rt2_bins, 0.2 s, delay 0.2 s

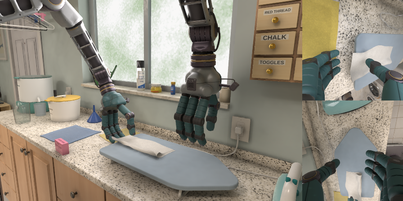R 726 -370 223, 8 0 -100, -100 4 -8, 97, tips 0 -64 232, 37 61 235, 0 61 235, -37 61 235. L 762 94 85, 0 -47 -88, 0 -88 47, 98, tips 0 65 232, 37 -62 235, 0 -61 235, -37 -62 235. Camera 33 -709 485, 75 63 -20, 65 -76 0

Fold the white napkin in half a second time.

0 128 128 128 128 128 128 132 128 128 128 128 128 128 128 128 128 128 128 128 126 123 125 125 127 129 130 128 128 128 128 128 128 128 128 128 128 128 128
